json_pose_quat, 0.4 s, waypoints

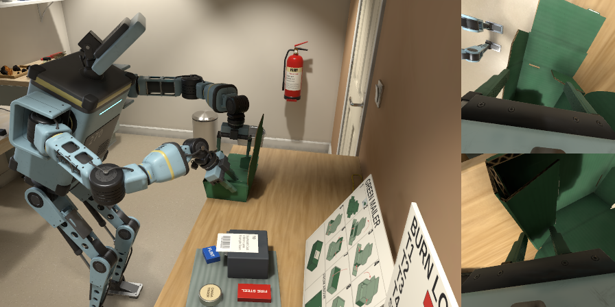R 667 -95 907, 58 29 -76, -3 94 33, 45. L 620 118 925, -7 -3 -100, 99 9 -7, 110. Base. Camera 892 -1217 1605, -19 87 -45, 98 21 0
{"right": {"position": [0.667, -0.095, 0.907], "rotation": [0.303, 0.038, 0.938, 0.165], "gripper": 0.045}, "left": {"position": [0.620, 0.118, 0.925], "rotation": [0.018, -0.674, -0.737, 0.034], "gripper": 0.110}, "base": [0.000, 0.000, 0.000]}

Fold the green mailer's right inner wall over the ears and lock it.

{"right": {"position": [0.667, -0.096, 0.906], "rotation": [0.302, 0.037, 0.938, 0.164]}, "left": {"position": [0.617, 0.118, 0.920], "rotation": [0.018, -0.674, -0.737, 0.035]}}
